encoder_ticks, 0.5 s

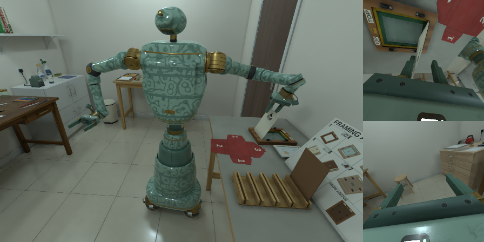R joints -26 79 -49 94 66 93 139, 283 -541 70, 99 -14 -7, -14 -99 -1, 110. L joints -65 43 76 103 142 -146 34, 40 596 183, -21 -29 -93, 16 -95 26, 42. Torso joints 369. Base. Camera 1053 225 573, -88 -15 -45, -18 98 2
1754,2944,1490,3113,2801,3102,3633,110,1303,2533,2914,3215,3667,392,2435,42,369,0,0,2048

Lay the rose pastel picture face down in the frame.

1754,2944,1490,3114,2801,3102,3632,110,1330,2548,2901,3161,3646,383,2404,45,369,0,0,2048
